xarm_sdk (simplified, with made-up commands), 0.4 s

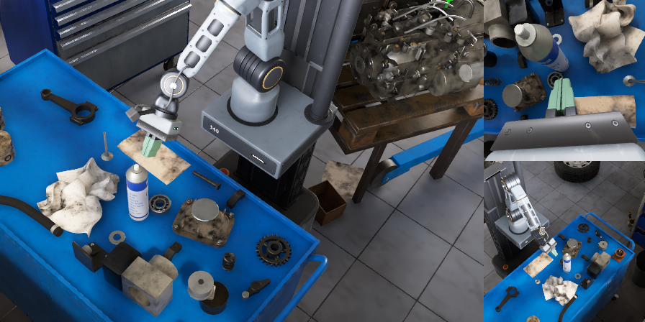R 471 -35 162, 60 10 -79, 5 -99 -9, 0. Camera 1146 648 1308, -55 -33 -77, -62 78 11
arm.set_servo_cartesian([471.1, -34.7, 162.4, -173.5, -37.2, -0.8])
arm.set_gripper_position(3)

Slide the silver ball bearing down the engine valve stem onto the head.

arm.set_servo_cartesian([466.1, 4.6, 136.8, -188.7, -42.4, 6.0])
arm.set_gripper_position(528)
